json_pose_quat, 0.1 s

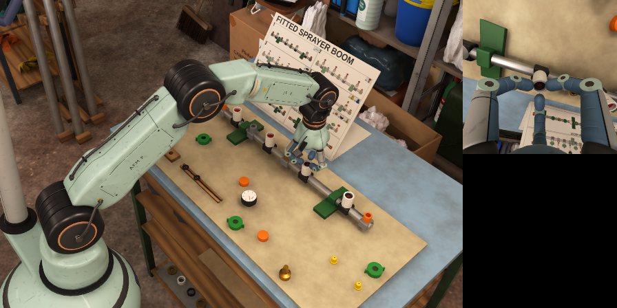R 598 -122 88, 0 0 -100, 18 98 0, 22, tips 0 -20 132, 16 9 132, -16 9 132. Base. Camera -193 -727 1104, 46 54 -71, 76 -65 0
{"arm": {"position": [0.598, -0.122, 0.088], "rotation": [0.000, -0.092, -0.996, 0.001], "gripper": 0.022, "thumb": [0.000, -0.020, 0.132], "index": [0.016, 0.009, 0.132], "middle": [-0.016, 0.009, 0.132]}, "base": [0.000, 0.000, 0.000]}

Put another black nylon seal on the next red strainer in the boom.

{"arm": {"gripper": 0.026, "thumb": [0.000, -0.021, 0.132], "index": [0.019, 0.011, 0.132], "middle": [-0.017, 0.009, 0.133]}}
